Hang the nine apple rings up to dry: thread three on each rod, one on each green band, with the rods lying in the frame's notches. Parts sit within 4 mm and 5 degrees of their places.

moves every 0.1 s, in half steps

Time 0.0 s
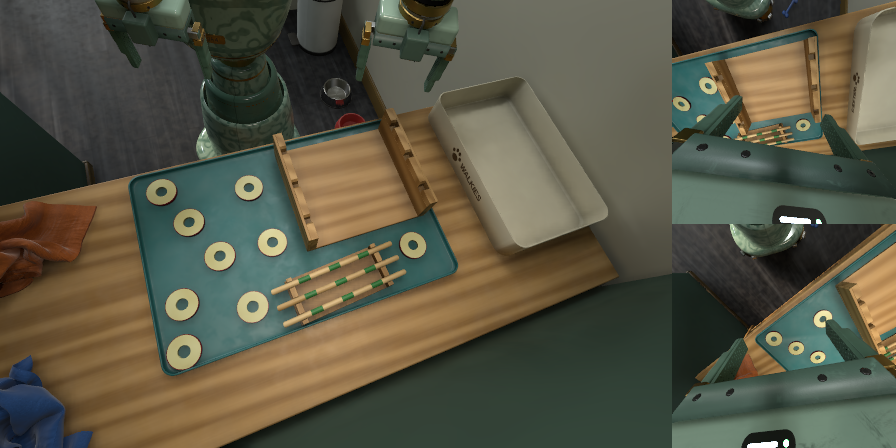C569 R446620361500600499600500491110e376560378 L541609356500600500600500492110e580572415

hold
B501499505
B504495516
B507490532
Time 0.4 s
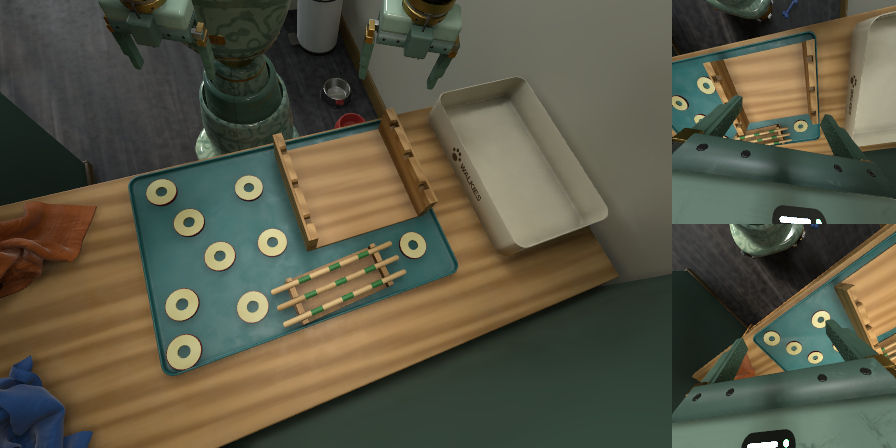C569 R448620360500600499600500494110e376560376 L543609358499600500600501495110e580572417

R498500501 B511485547
L498498501 B514482559
B517480568
B518479572
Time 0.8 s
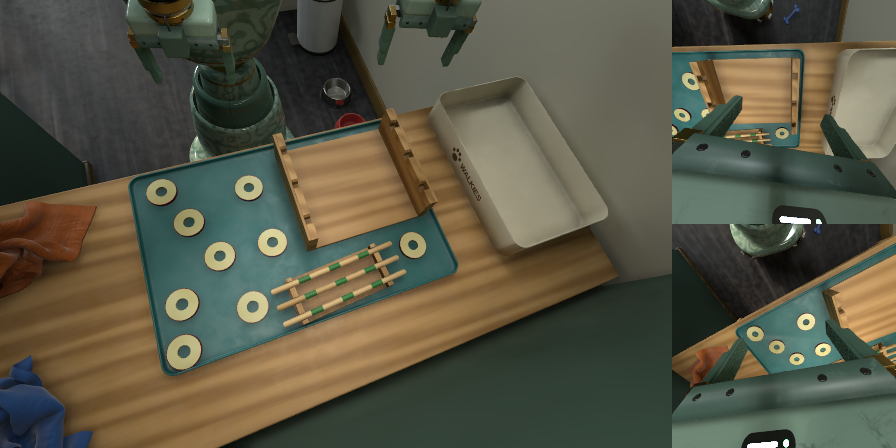C569 R458620356501600500599500512110e384560361 L552609371500600500599500513110e578572434

B517478572
B516480566
B514483558
B511486546
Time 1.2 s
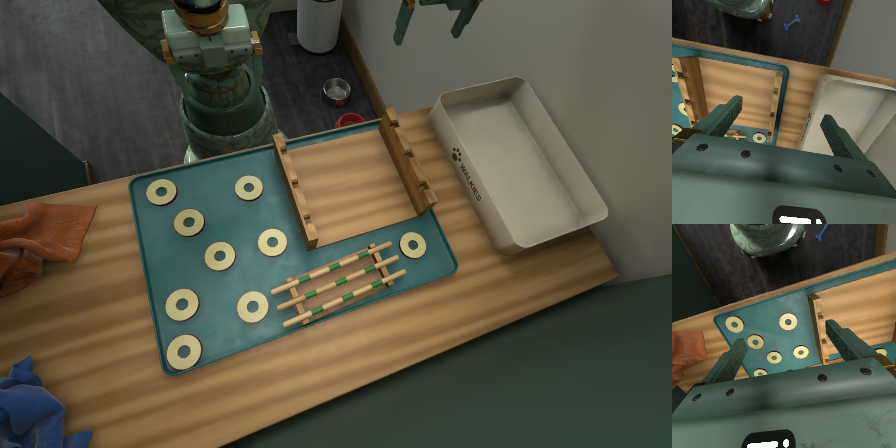C569 R470620353501600500595500530110e397560344 L560609385500600499595501531110e573572453

B507490532
B503495516
hold
hold
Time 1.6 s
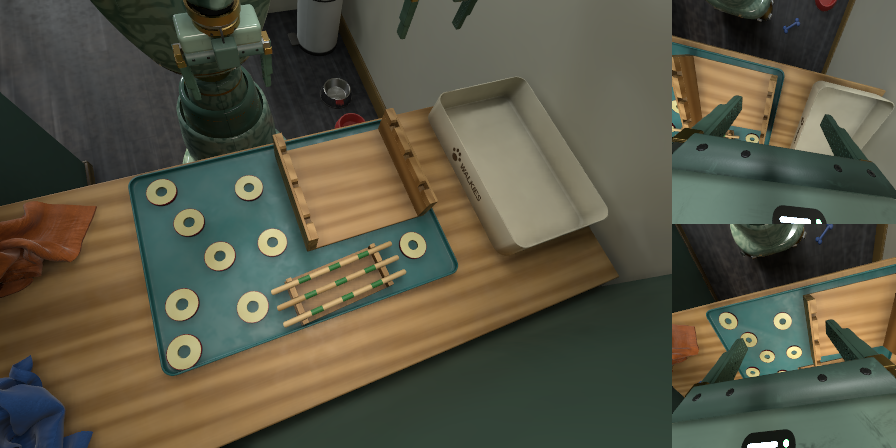C569 R473620353501600500594500534110e401560339 L561609389500600499594501535110e570572459

hold
hold
hold
hold
hold
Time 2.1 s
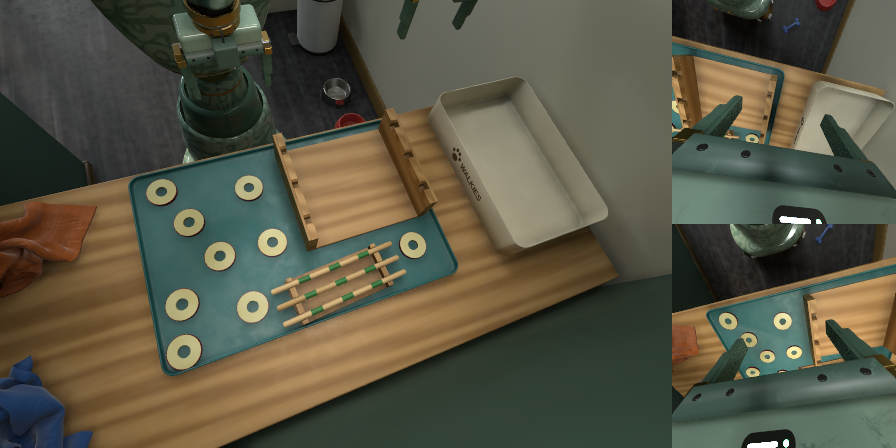C569 R473620353501600500594500534110e401560339 L561609389500600499594500535110e571572459

R500508500e500504500 L500508500e503514497
R499524498e503514497 L499524498e506540492
R499542498e503530491 L499542498e509562489
R499552498e505538488 L501552498e510570491
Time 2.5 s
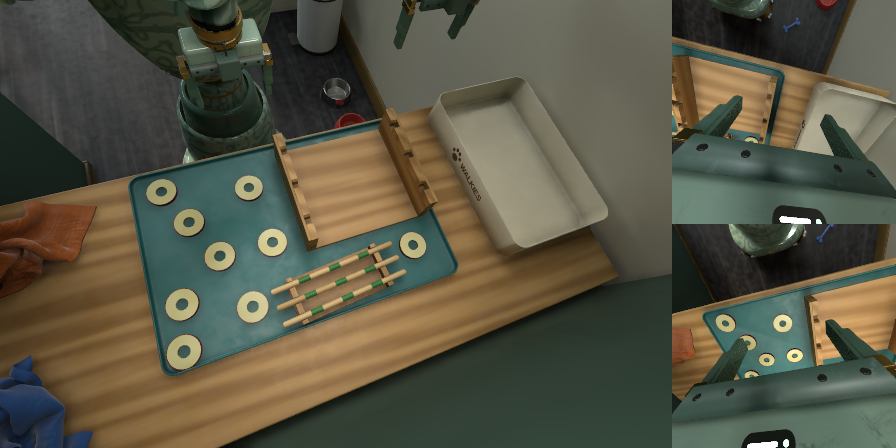C569 R473627353501600500594500534110e402564338 L561615389500600500594501535110e572579458

R500548500e505536488 L502548499502500499500e508562491
R499544502e505538488 L499544502e508562491
R499542502e505538488 L499542502500500500500e508564493
R499534502e503534489 L499534502e506562494
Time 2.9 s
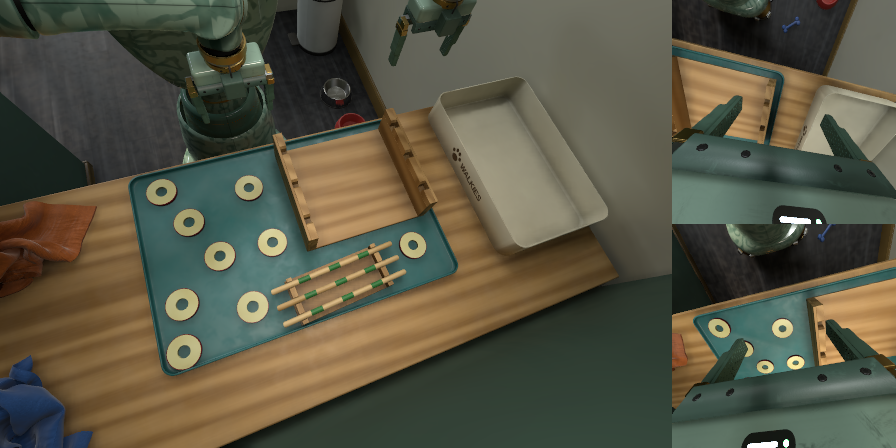C569 R473637353501600500594499534110e402572336 L561625389500600500594500535110e573593456

R499518502e502522493 L499518502e506546494
R499502502e501506498 L497502503e503522495
hold
L499498502500500500500
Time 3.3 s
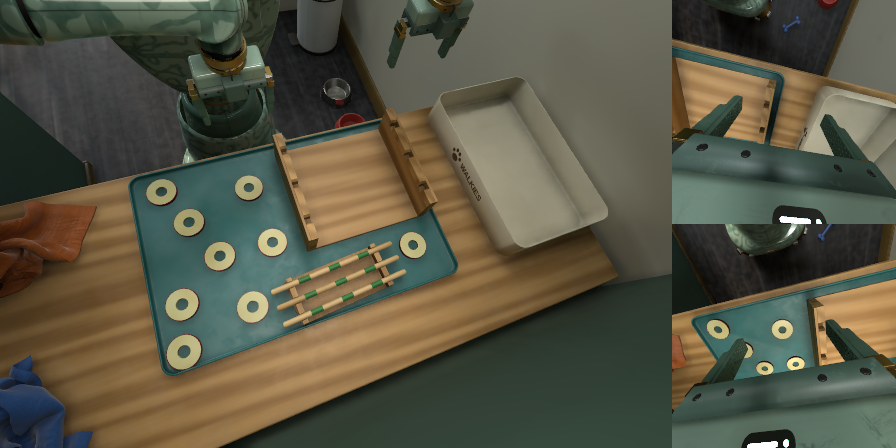C569 R472637353501600500594499534110e403574335 L561626389500600500594500535110e574599455

hold
L500502500
R501500502
R502500508503502497500
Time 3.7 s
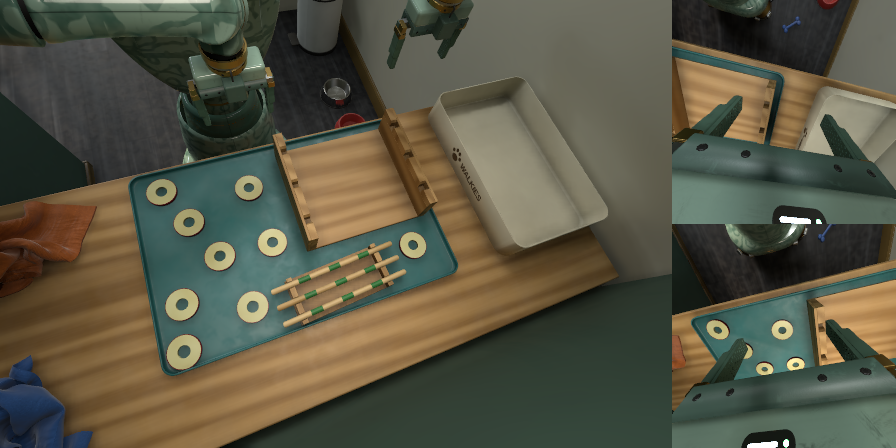C569 R473638353501600500594499534110e403574335 L561626389500600500594500535110e574599455

R510500514511506495500
R520498523518510490500e500514494
R531494532527514486500e498516492
R538488543534518481500e497524489
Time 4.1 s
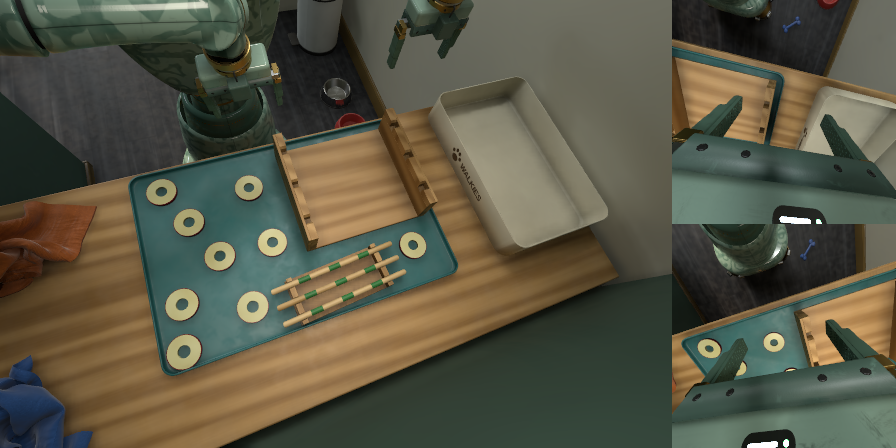C569 R478637359510598515596487525110e402577333 L561626389500600500594501535110e574599455

R547480546544524478500e491534484
R556468548553530476500e490542482
R565452547563536475500e492550481
R571432541572544474500e488556481
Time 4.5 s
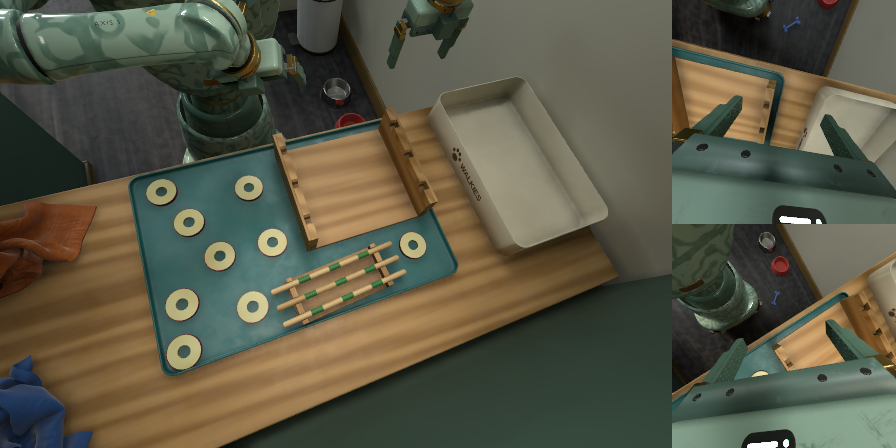C569 R490629369533582546594466493110e401585330 L561626389500600500594500535110e574599455

R577412525582550475500e486562481
R580394501593556476500e482568482
R577382466602562477500e483574484
R571374424612566483500e478578488
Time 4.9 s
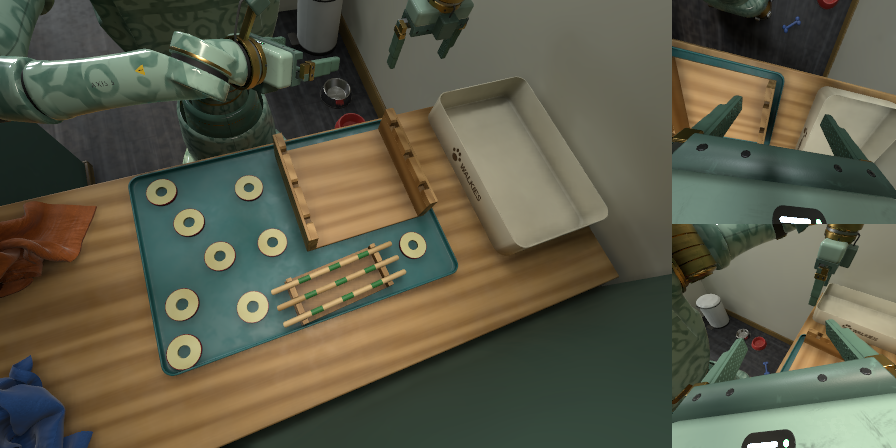C569 R507607366568534565573477435110e398598327 L561626389500600500594501535110e574599455

R559378378621568486500e476584490
R542396328631568490500e474586495
R528428295636568492500e477582501
R537472313623560500500e501554504
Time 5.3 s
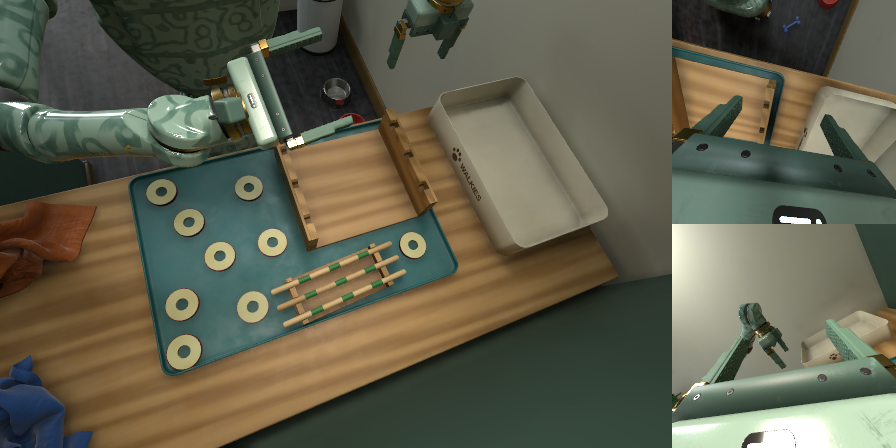C569 R515589330594481529535547419110e394613326 L561626389500600500594500535110e574599455

R553514350609550509500e527526506
R561548371603548517500
R553578377603548521500
R539606388601550524500e541508513
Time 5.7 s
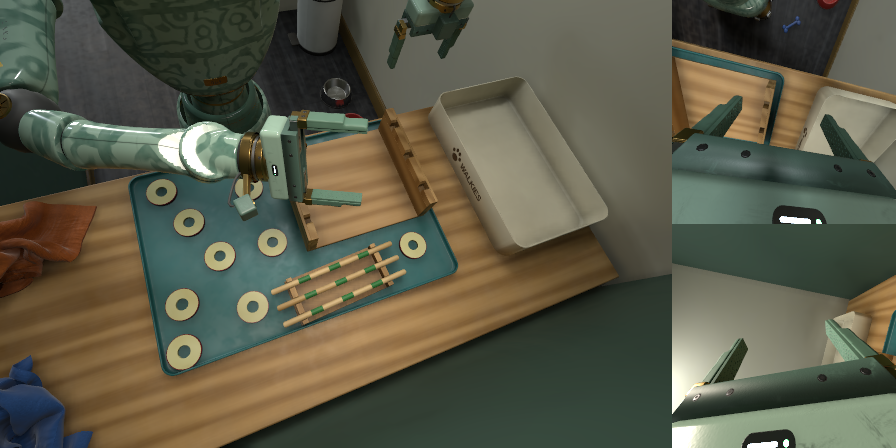C569 R525601302598487482506595468110e400616327 L561626389500600500594500535110e574599455

R525632405599550529500e541508513
R511648428593548532500e540506513
R495656449590548535500
R478658469583548540500
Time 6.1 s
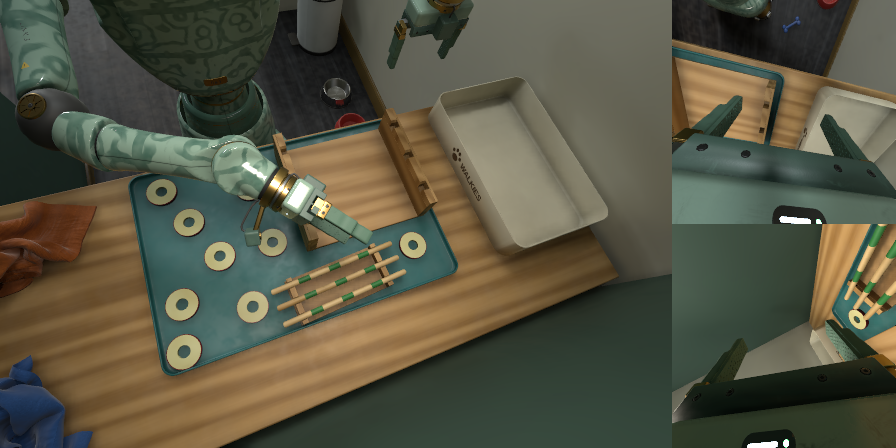C569 R526631288584530455486592535110e409618330 L561626389500600500594500535110e574599455

R453626477565546541500
R428564476542540542500
R413508474526532538500
R411484481519524536500
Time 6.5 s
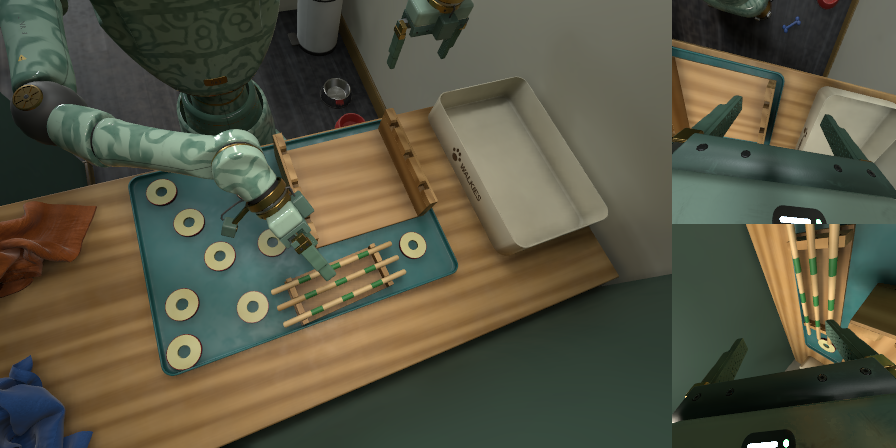C569 R514644284561561449479574564110e410614330 L561626389500600500594500535110e574599455

R415480490514518533500
R421478495512516532500
R427476501511512530500
R432474504510510526500
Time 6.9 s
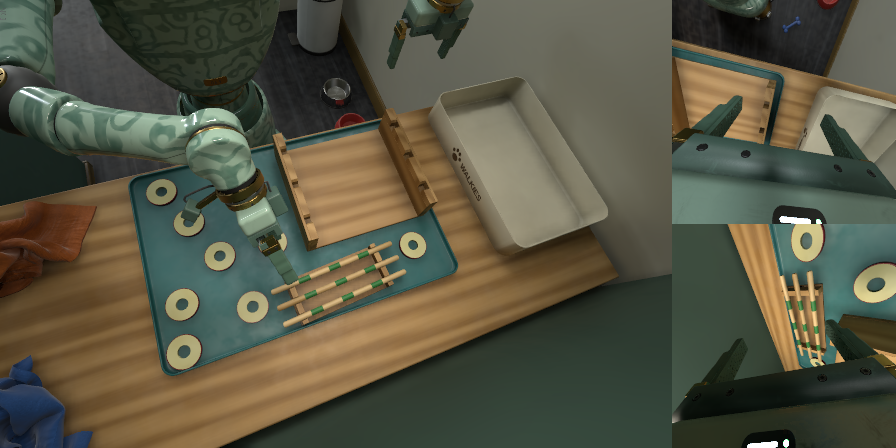C569 R497640283539577451472561574110e406606328 L561626389499600500594501535110e574599455

R439474506508506525500
R449476505506504521500e491478498
R457478505505504517500e494484500
R466482504504504513500e494488500
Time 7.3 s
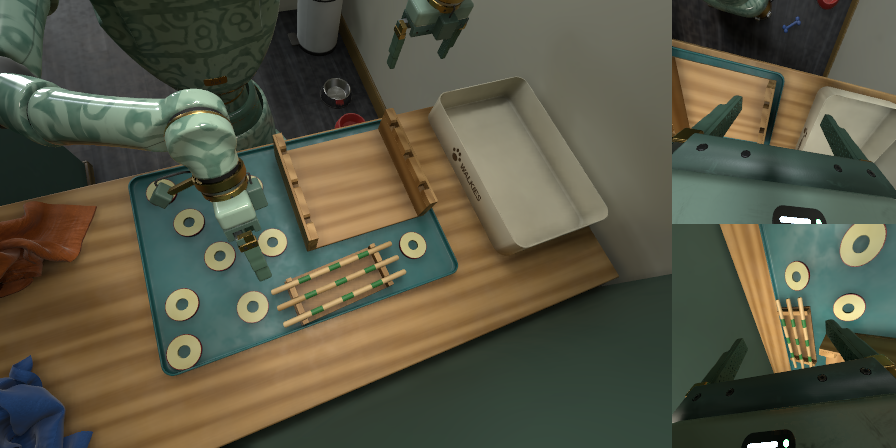C569 R486635284525585454466552578110e403601328 L561626389499600500594501535110e574599455

R474486504501502510500
R484490503500500506500
hold
hold
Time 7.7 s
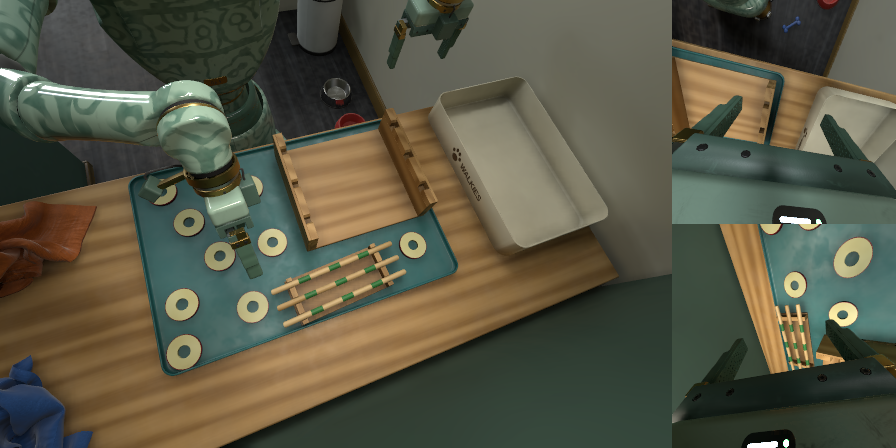C569 R482633285521586454465550579110e402599328 L561626389500600500594500535110e574599455

hold
L499500498499502498500
L498500492499508496500
L493500483500520492500
L489498470500536487500
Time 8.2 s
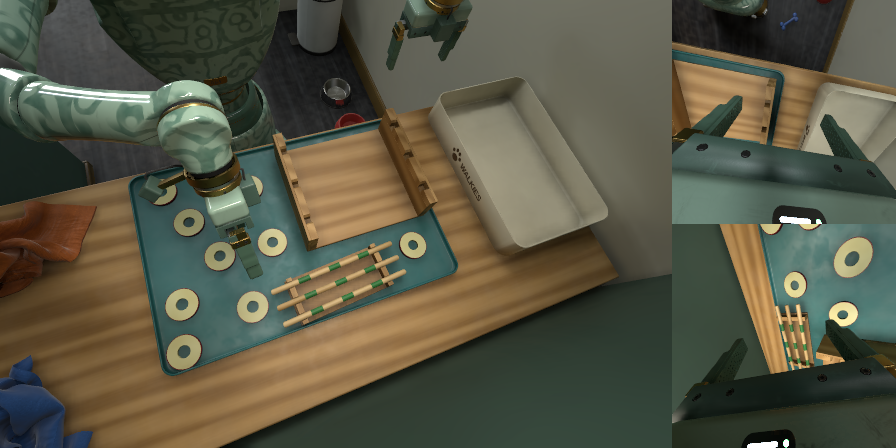C569 R482633285521586454465550579110e402599328 L560627387502600499596498528110e574598453

L485498457503550482500
L477500444504564478500e500478437
L470502434505576474500e496472430
L459502427505588469500e491472423
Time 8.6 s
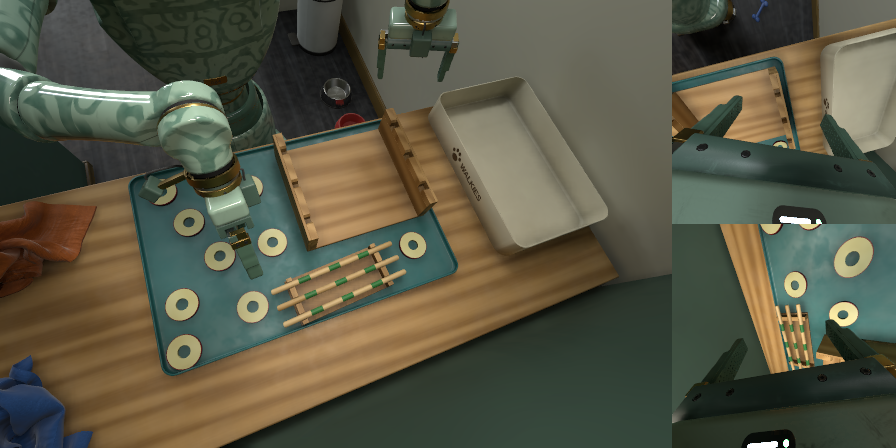C569 R482633285521586454465550579110e402599328 L556627376518598498597482484110e574594441

L448502419509596466500e485474410
L438502414512604463500e479476404
L425502412513608460500e472476402
L411504414514612458500e462482401
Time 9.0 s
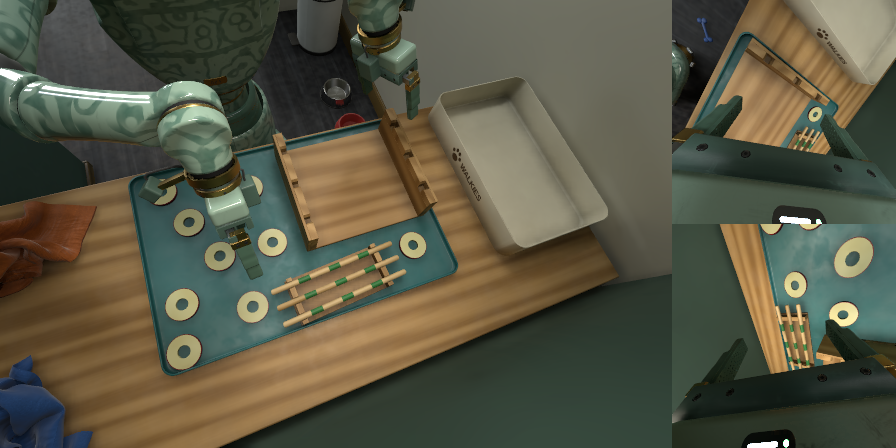C569 R482633285521586454465550579110e402599328 L545627360535593487562467429110e569588421

L402506419516612456500e459486406
L394508426516610456500e454492410
R499498502 L387508436516606456500e449494415
L388510446514598458500e448498424
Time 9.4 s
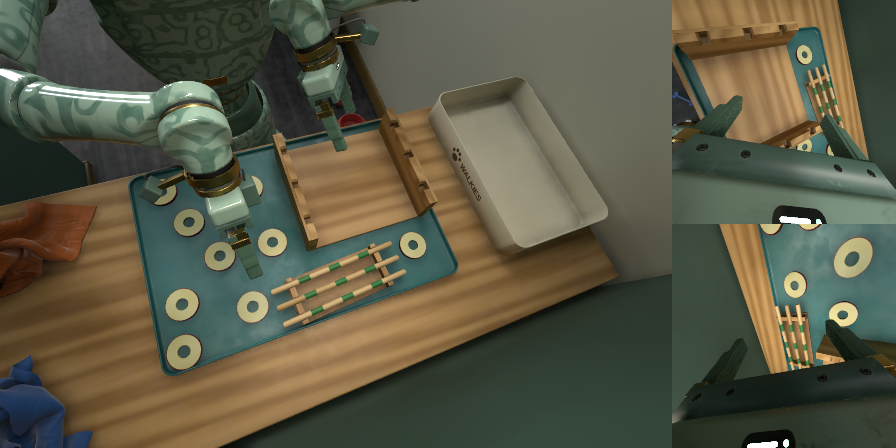C569 R482633285521587454465550579110e402599328 L521630343544581461471472408110e559586402

L391508458511588461500e451500435
L399508470508578464500e454504445
L412506479505566469500e462504457
L429506486503552476500e465502467
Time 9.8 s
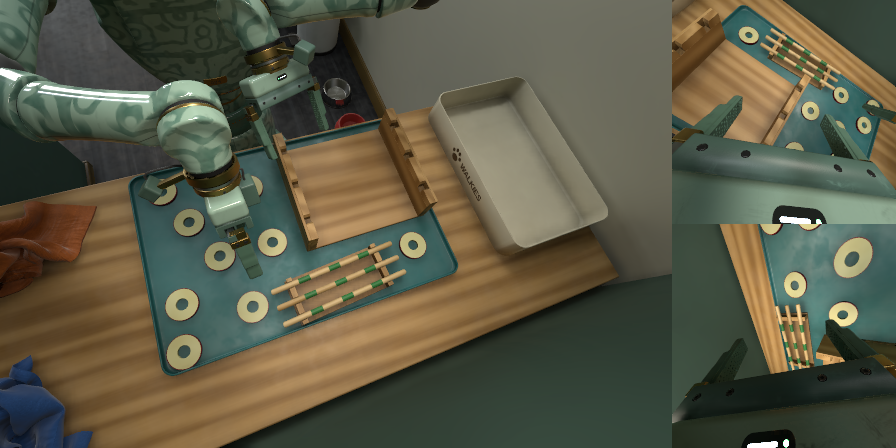C569 R482633285521586454465550579110e402599328 L500631336537573443421492439110e548586390

L450504492503536482500
L472502496502520491500
L487500500499508498500
hold
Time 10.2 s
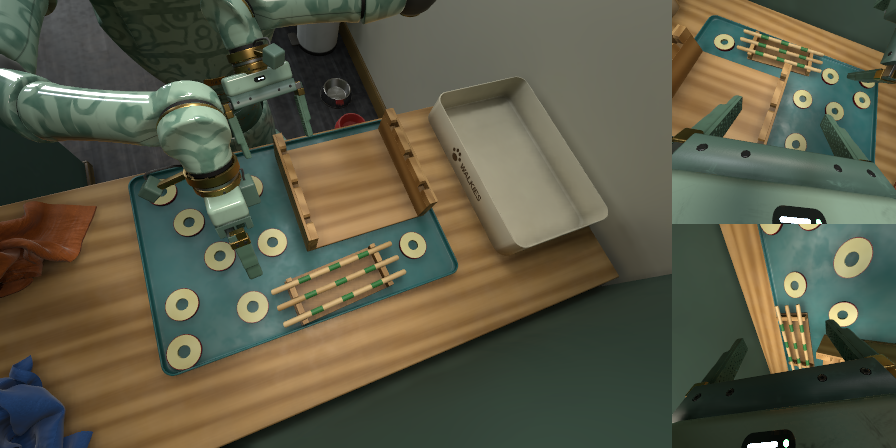C569 R482633285521586454465550579110e402599328 L492632335533571437411500454110e545586386

hold
L501498502500500500500
R500500500 L499500502
R500508500 L492508500
R503520497500500500472 L482520497499498498485
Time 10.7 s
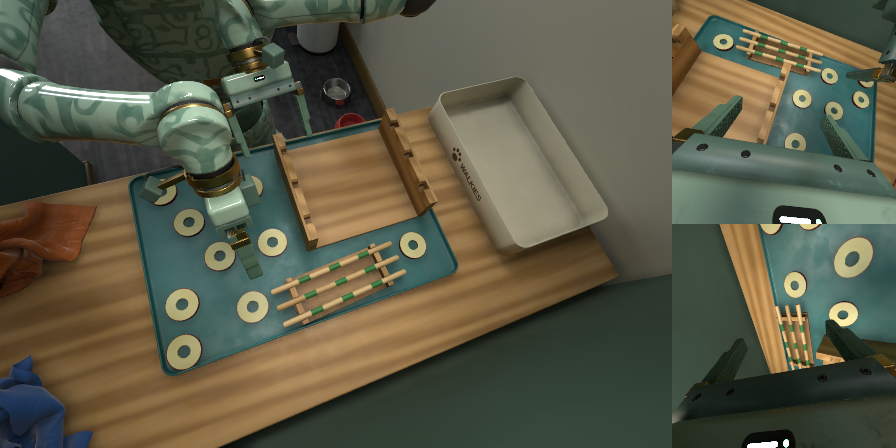C569 R482634285521586454465550579110e402599328 L492633335532571437411500454110e544587386

R508544491 L467542493497496497500
R512568486501500502462 L452562492497494497472
R518588484 L445580492
R527596486500500500471 L446590493
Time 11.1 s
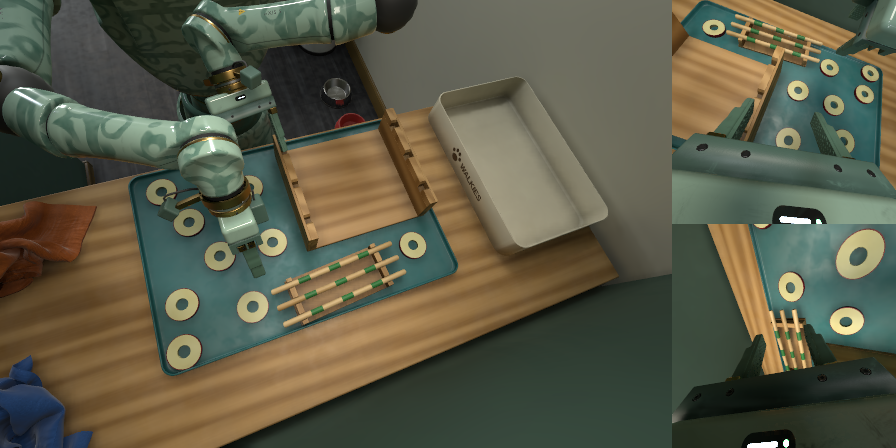C569 R485647282520587455464549579054e405607328 L483645333536569437413501451080e533590377

R536598489 L452600500501502502500
R541592492498500501500 L459602504501504504500e465580475
R534576488 L474594504502504506500e484582488
R524558484 L485580505501504504500
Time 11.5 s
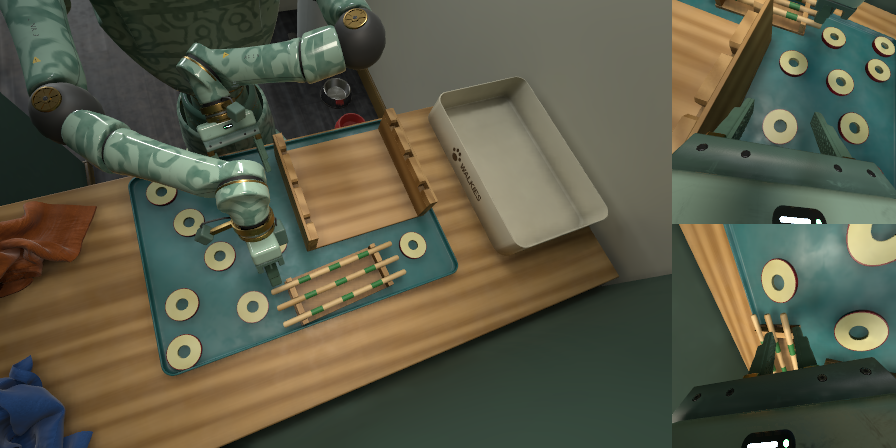C569 R492667279519587455464549579025e415617332 L474666333534570438412500452080e525606372

R513534488 L493554504501504502500
R506514494 L497528503
R501502498 L501510502
L500502500
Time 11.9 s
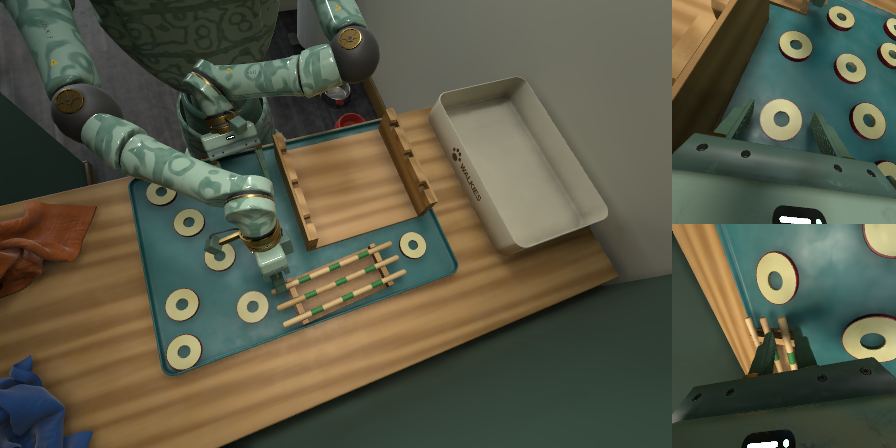C569 R494672277519587454464549579025e419619334 L474674333533571437411499453080e524612372

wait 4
L501498502
hold
hold
hold
R503510497 L498508501
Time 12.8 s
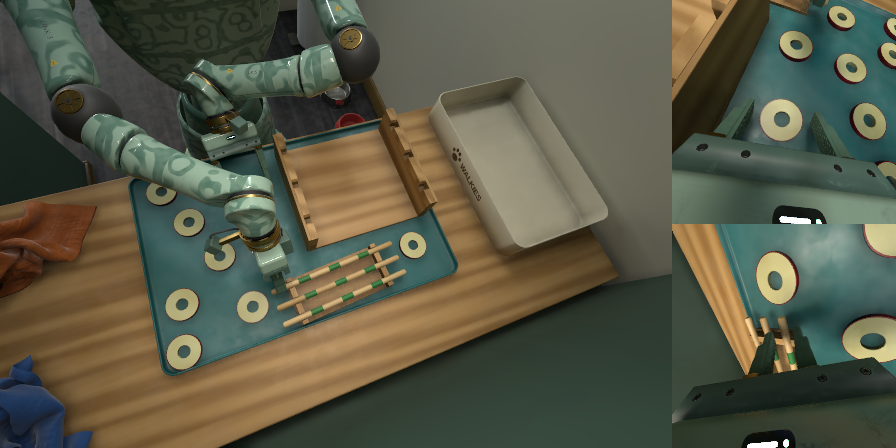C569 R494672277519587454464550579025e418619334 L474674333532571437411499453080e525612372

R508520491 L498518499
R512526490 L499522498
R509522489500500500495 L500516500500500500494
R506512494 L499508502
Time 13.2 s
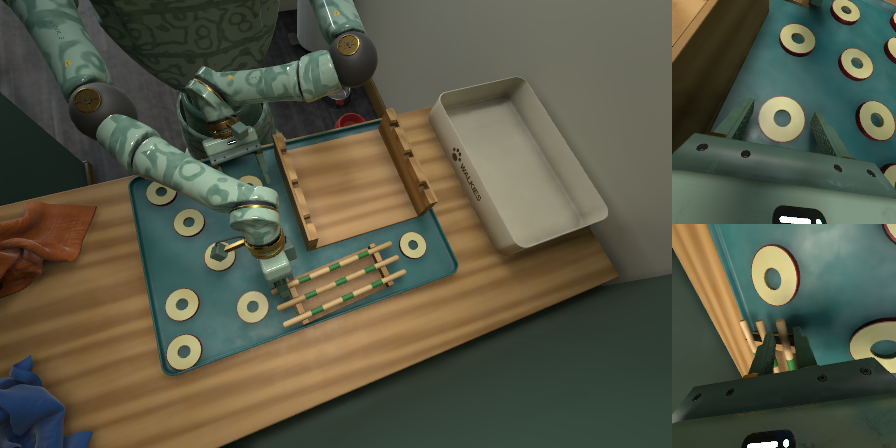C569 R496676276519587455464549579025e424621338 L474677333533571437412499453080e524615372

R504504499 L499504502
hold
hold
R501500502500500500480 L500498500501500502487
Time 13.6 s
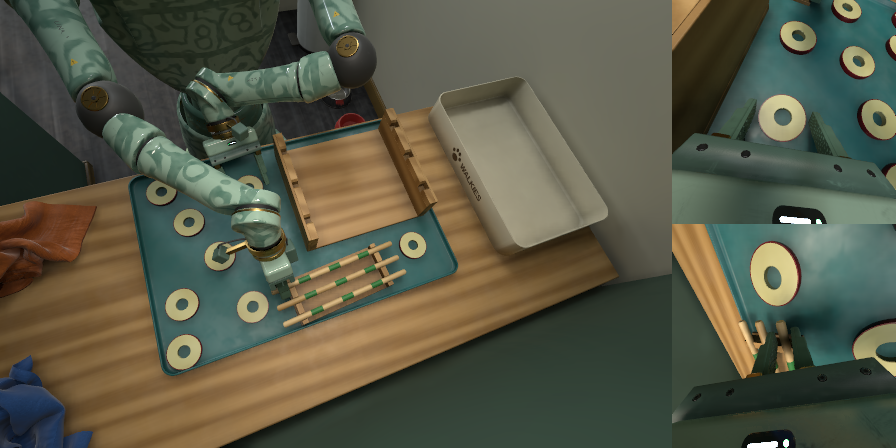C569 R496677275519587455464549579020e425621339 L473678333533571437412499453074e524615372

hold
L498498501500500500500
hold
hold
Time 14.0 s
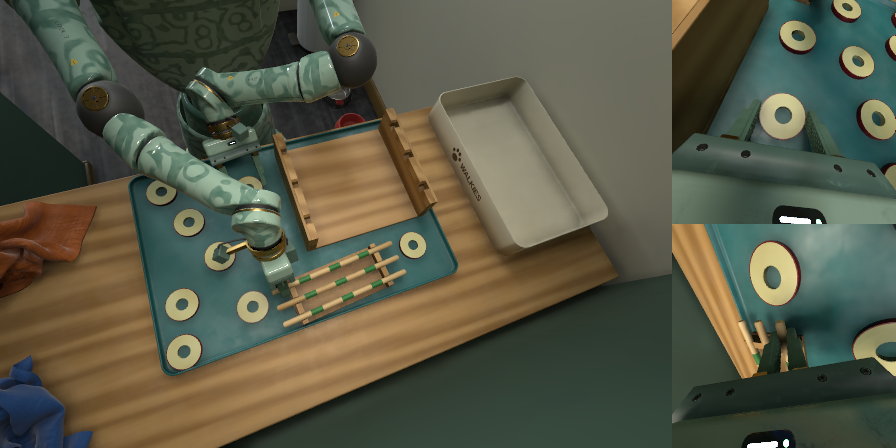C569 R496677275519587455464549579010e425621339 L473678333532571437412499453062e524615372

hold
L501488502
R498498501 L501472502501500502500
R498496501 L501452502499498511500
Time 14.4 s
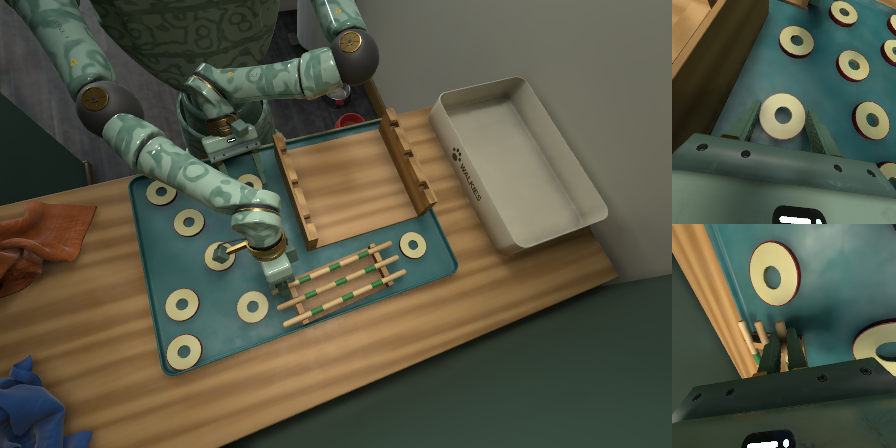C569 R496677275519587455464549579010e425621339 L473675333531572438412498453062e525613372

R498490501 L503438503499494523500
R494470502 L506434505497492532500
R482450503 L506438505496492537500
R455432503500502500500e433470458 L507442504497492539500
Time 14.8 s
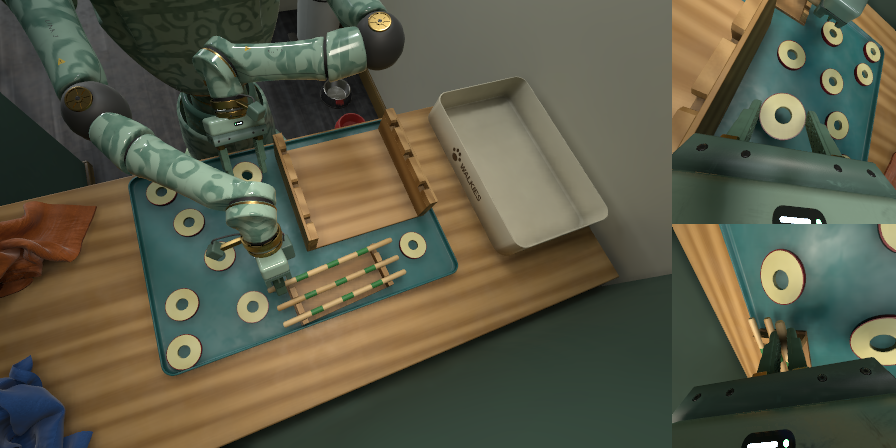C569 R494670275519587454464549579010e421619336 L475661334517576438417477449062e535607376

R431424506502502499500e410464450 L511444503500492540500
R415424509504504501500 L515446502501492539500
R407428511507506502500 L518448499501490539500
R402432513509506503500 L522452496501490539500
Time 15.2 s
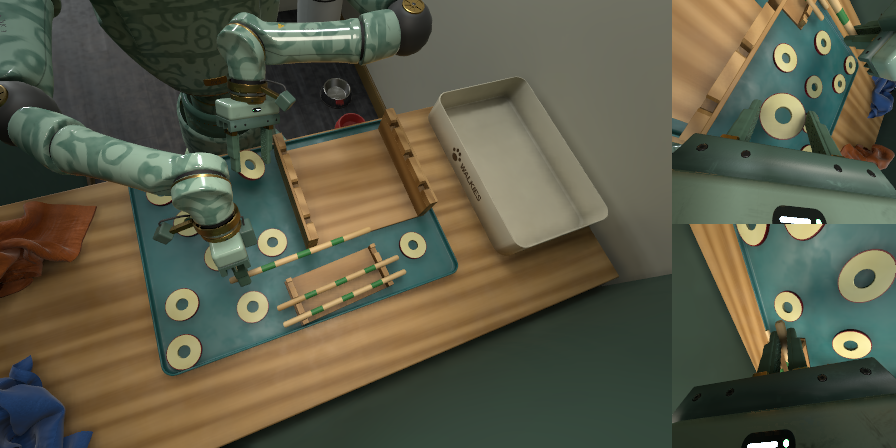C569 R476655277518588456466548581010e401612327 L478650333498579439431455443062e548606385

R400434514509506503500 L523456493501490539500
R398438516507506504500 L526460488503490539500e544520549
R397442519507506504500 L527462486503490539500
R395444519507506502500 L526468484503492539500
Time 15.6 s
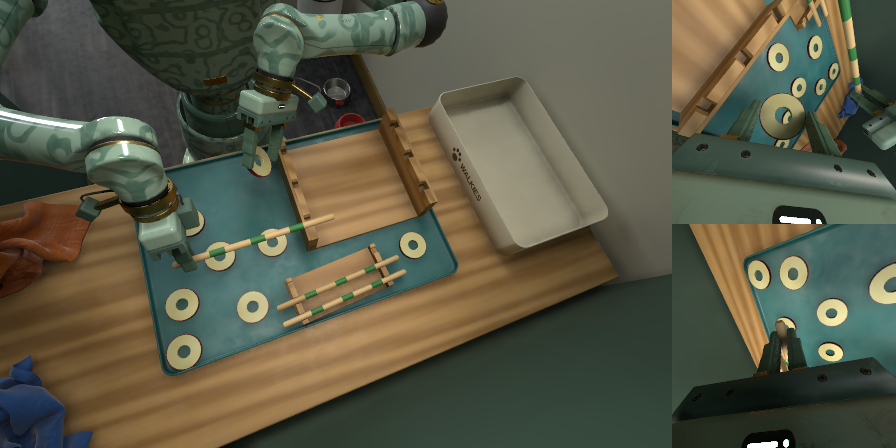C569 R455642281515590459469543585010e382605325 L484642330480578440451439438062e558609396

R394446522507508502500 L524472482505492538500
R393450526507508504500 L523476480505490538500
R394454530509508503500 L521480481505490538500
R394460536509508503500 L518484482505492538500
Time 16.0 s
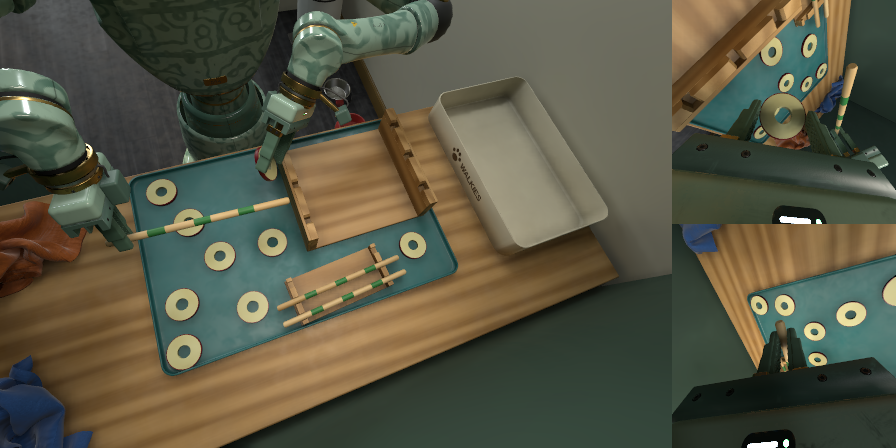C569 R434632286511592463473539588010e363599328 L489637326463572442473431432062e563613404

R394470545511510503500 L513486481505492538500
R406492562514512504500 L507490483507490538500
R423512576516514506500 L502494487508490539500
R455534578516514506500 L497496489508492539500
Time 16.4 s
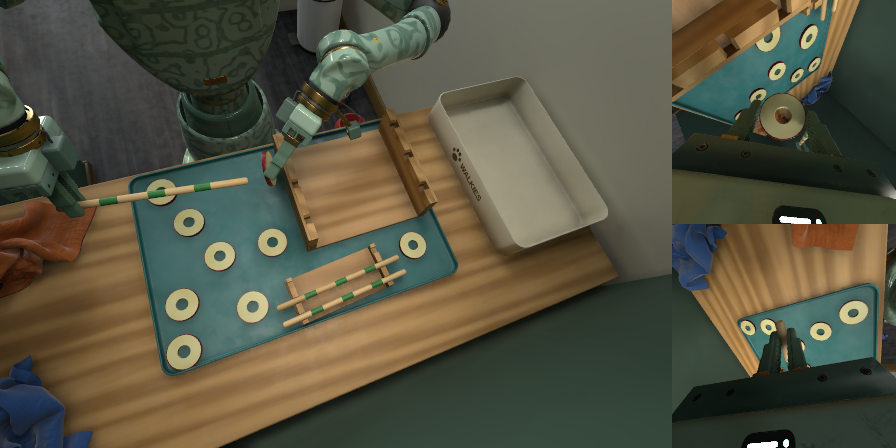C569 R416632300506595470480531593010e346596335 L490636323447563443498431427062e565618408

R484544570514512506500 L493496490507492538500
R497536547 L487498491505494530500
R501520525 L481498493504496520500
R499508511502502499500 L482498497503498510500
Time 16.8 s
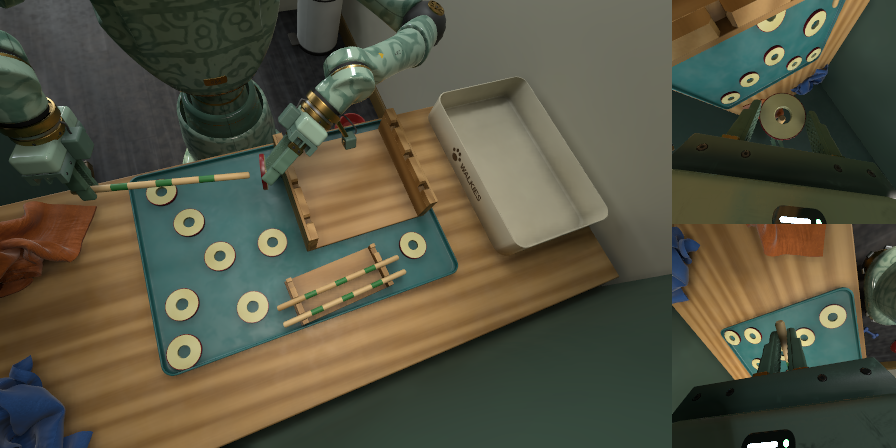C569 R416638308503597474483526595010e344596336 L487635321438554443513436425062e564623409

R499502504 L489500499501498504500
L496500499
L498500501
hold
hold
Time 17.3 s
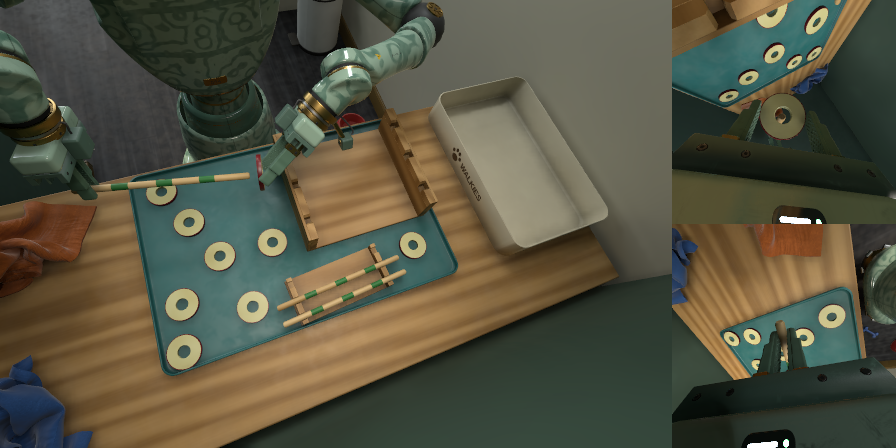C569 R416638308503597475484525595010e344596336 L486635321438554443514436425062e564623408

hold
L491498497
L478498490
L463500488
L447500489
